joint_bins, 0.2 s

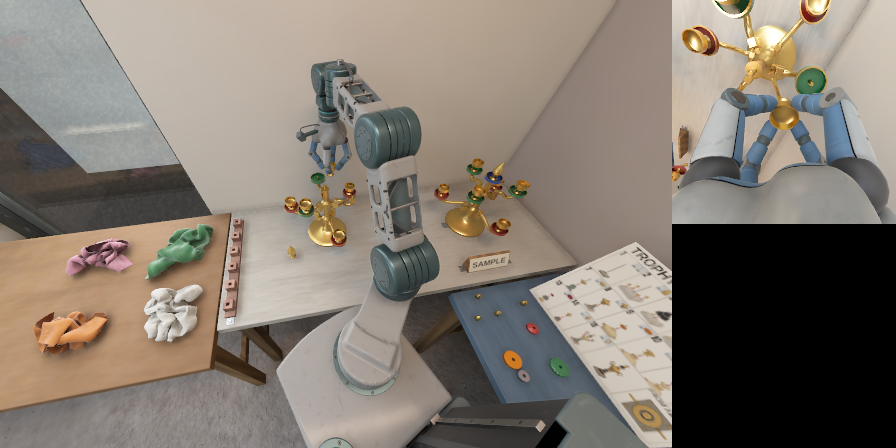R joints 60 -49 26 70 -3 86 34, 566 -219 1061, -2 1 -100, 74 -67 -2, 32, tips 0 -26 157, 27 0 157, 0 25 157, -26 0 157. Torso joints 582. Base. Head -33 51. Camera 4 121 1549, 53 -34 -77, -54 -84 0

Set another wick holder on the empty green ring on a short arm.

103 152 138 111 115 136 142 27 128 128 128 128 128 128 128 128 128 128 128 128 128 128 128 128 128 128
